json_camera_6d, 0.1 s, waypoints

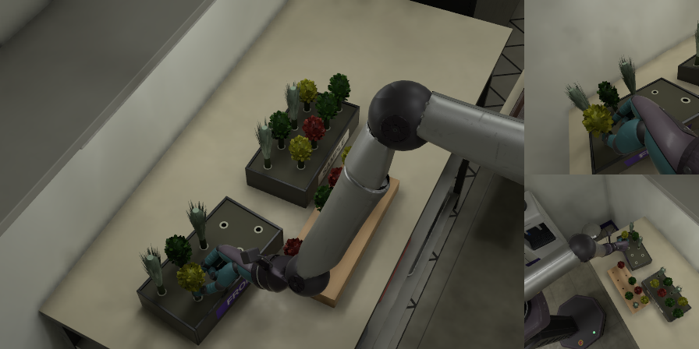R -120 208 1322, -75 59 29, -30 -70 65, 2, tips 16 33 125, 16 56 125, 7 44 67, -9 40 59, -21 38 54. Base. Camera 1257, -6 -62 -78
{"arm": {"position": [-0.120, 0.208, 1.322], "rotation": [-0.591, -0.398, -0.702, -0.299, -0.700, 0.649], "gripper": 0.002, "thumb": [0.016, 0.033, 0.125], "index": [0.016, 0.056, 0.125], "middle": [0.007, 0.044, 0.067], "ring": [-0.009, 0.040, 0.059], "little": [-0.021, 0.038, 0.054]}, "base": [0.000, 0.000, 0.000]}

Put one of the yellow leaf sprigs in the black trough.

{"arm": {"position": [-0.119, 0.211, 1.326], "rotation": [-0.590, -0.399, -0.702, -0.300, -0.699, 0.649], "gripper": 0.001, "thumb": [0.015, 0.039, 0.122], "index": [0.018, 0.050, 0.123], "middle": [0.007, 0.043, 0.067], "ring": [-0.010, 0.040, 0.059], "little": [-0.021, 0.039, 0.055]}, "base": [0.000, 0.000, 0.000]}
